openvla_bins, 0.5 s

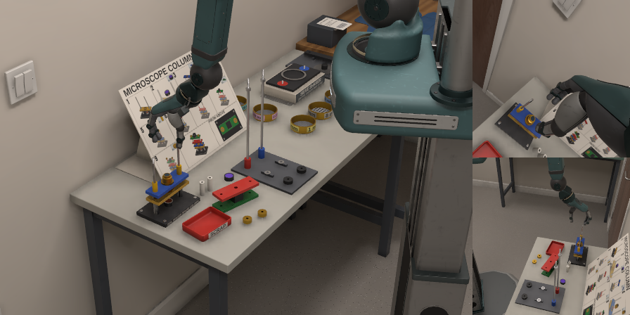R -172 -44 1949, 0 85 53, -84 -28 46, 53, tips 15 13 124, 24 80 125, 6 81 125. Base. Camera 1220, 0 -85 -53

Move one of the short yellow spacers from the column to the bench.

105 188 156 128 121 124 142 128 128 128 128 128 128 128 128 128 128 128 128
